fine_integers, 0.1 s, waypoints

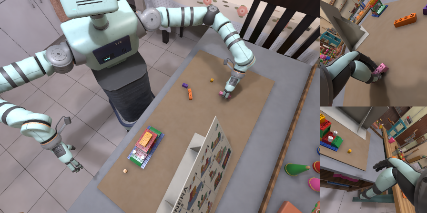R 520 -352 150, 0 0 -100, 100 0 0, 76, tips 12 -5 104, 17 84 105, 3 84 105. L 565 417 31, 1 0 -100, -55 84 -1, 14, tips 13 -26 105, 17 -53 105, 4 -52 105. Base. Camera 802 -76 819, -41 17 -90, 50 86 -6
51959,-35236,15013,22157,22259,-56,7642,1243,-512,10426,1730,8386,10528,350,8395,10512,56497,41694,3103,-8974,30032,-53,1435,1306,-2579,10458,1748,-5327,10506,355,-5221,10536,0,0,0

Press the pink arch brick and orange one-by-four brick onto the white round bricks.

51951,-35334,14994,22153,22257,-57,7665,1235,-530,10420,1736,8417,10533,345,8426,10513,56497,41694,3303,-8996,30100,-3,1133,1301,-2750,10434,1748,-4932,10507,355,-5318,10536,-10,-24,-3
